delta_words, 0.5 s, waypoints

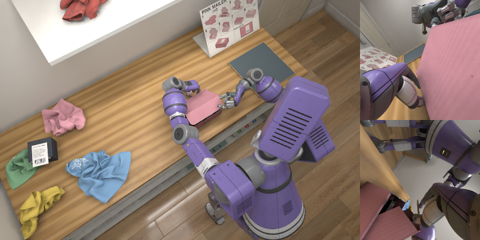R 227 1226 637, -95 32 -5, 6 3 -100, 9, tips 19 32 123, 15 68 125, 6 44 68, -10 41 60. L 105 1331 734, 18 98 -3, -83 14 -54, 14, tips 14 -27 124, 15 -67 125, 6 -44 74, -10 -40 66. Base. Camera 2212, 2 92 40, 100 -2 0

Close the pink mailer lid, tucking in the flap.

R right 3 away 5 tipnear 2 cw 7 tipright 13 open 4t496495501i501499500m500500501r500500505 L down 1 near 1 tipaway 0 open 1t502501500i499498500m500500500r500500500 B500500500
